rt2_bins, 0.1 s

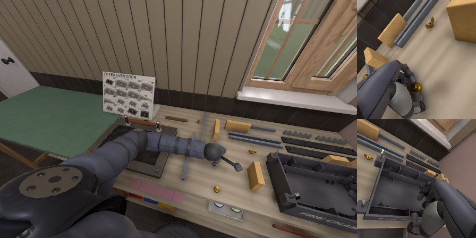R 440 -361 182, 0 0 -100, 99 -16 0, 18, tips 17 24 106, 17 70 107, 7 44 74, -10 40 66, -21 39 60. L 513 8 -5, 0 0 -100, -98 20 0, 12, tips 17 -27 106, 18 -64 107, 6 -43 73, -10 -40 65, -21 -39 58. Base. Head 28 42. Camera 124 39 596, 66 35 -67, 47 -88 0

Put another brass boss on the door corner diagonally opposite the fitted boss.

0 128 128 128 128 128 128 208 128 128 128 128 128 128 128 128 128 128 128 128 128 128 128 128 128 128 128 128 128 255 128 127 127 128 129 127 128 128 127 128 128 127 128 128 127 128 128 128 128 128
